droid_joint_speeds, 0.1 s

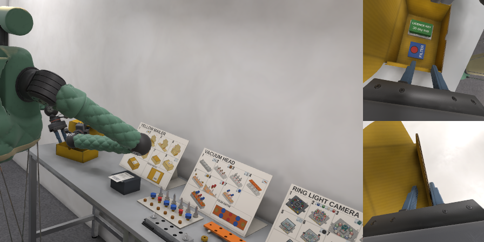R joints 54 32 -97 114 -54 -72 10, 712 54 1048, 93 30 19, -20 0 98, 31. L joints 80 57 -110 115 92 -41 -40, 634 181 937, 0 -51 -86, -100 1 0, 39. Torso joints 851. Base. Camera -1049 -1395 1704, 88 40 -25, 43 -89 11

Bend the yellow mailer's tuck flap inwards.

[0.02, 0.23, 0.08, 0.52, 0.92, 0.00, -0.16, 0.64, 0.00, 0.00, 0.00, 0.00, 0.00, 0.00, 0.00, 0.64, -0.003, 0.000, 0.000, 0.00]
